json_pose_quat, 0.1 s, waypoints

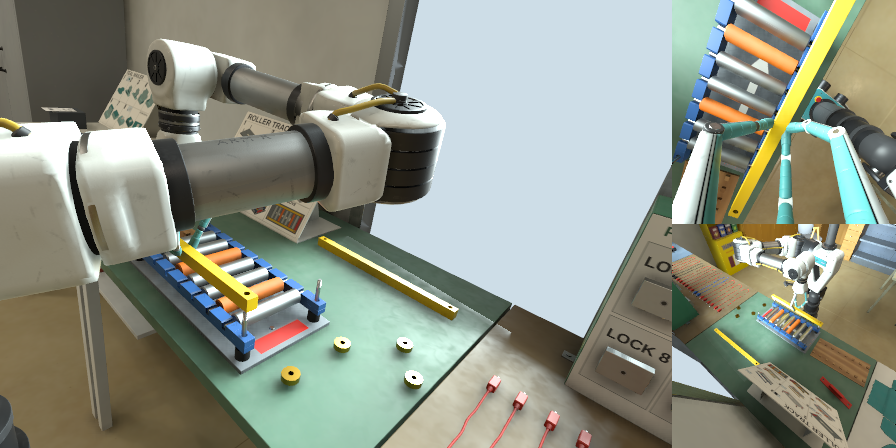R 311 65 118, -2 -3 -100, -99 -10 3, 10, tips 0 -22 198, 6 4 198, -1 4 198. Base. Camera 118 -540 453, 62 68 -38, 77 -62 16
{"arm": {"position": [0.311, 0.065, 0.118], "rotation": [0.019, 0.741, -0.672, 0.002], "gripper": 0.010, "thumb": [0.000, -0.022, 0.198], "index": [0.006, 0.004, 0.198], "middle": [-0.001, 0.004, 0.198]}, "base": [0.000, 0.000, 0.000]}

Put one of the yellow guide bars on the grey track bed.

{"arm": {"position": [0.311, 0.064, 0.115], "rotation": [0.017, 0.742, -0.670, 0.002], "gripper": 0.041, "thumb": [0.000, 0.009, 0.187], "index": [-0.030, -0.016, 0.177], "middle": [0.033, -0.019, 0.175]}}
